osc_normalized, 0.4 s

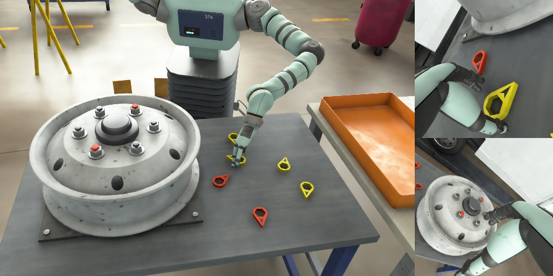R 455 -105 469, 0 0 -100, 100 0 0, 81, tips 13 -10 103, 18 89 104, 3 90 105. L 657 236 24, 0 0 -100, -96 26 0, 66, tips 13 -3 105, 18 -86 105, 4 -76 105. Base. Camera 1506 242 783, -77 -11 -63, -17 98 4

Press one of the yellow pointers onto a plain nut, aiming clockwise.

[0.000, 0.000, 0.000, 0.000, 0.000, 0.000, -1.00, 0.000, 0.000, 0.000, 0.000, 0.000, 0.000, 0.000, 0.000, 0.000, -0.003, -0.003, -0.065, -0.001, 0.003, -0.020, -0.44, 0.000, -0.021, 0.000, 0.000, 0.000, 0.000, 0.000, 0.038, 0.000, 0.000, 0.000, 0.000]
